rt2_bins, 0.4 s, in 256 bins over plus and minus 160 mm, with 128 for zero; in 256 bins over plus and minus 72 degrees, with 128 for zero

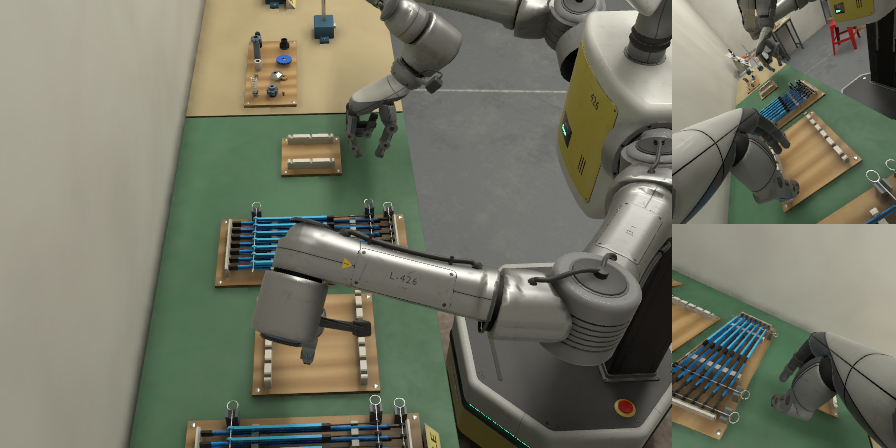R 516 -4 116, 2 21 -98, 100 -7 0, 11, tips 15 31 134, 17 70 136, 7 47 80, -11 43 71. L 633 424 125, 0 -1 -100, 5 100 -1, 49, tips 13 -18 134, 25 -84 136, 7 -84 136, -11 -44 71. Base. Camera 621 1062 1002, -3 -70 -71, -100 4 0

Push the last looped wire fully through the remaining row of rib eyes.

0 128 108 140 128 128 128 180 127 121 128 128 135 128 128 128 128 128 128 128 128 128 128 128 128 128 134 128 128 128 128 128 128 128 128 128 128 128 128 128 128 128
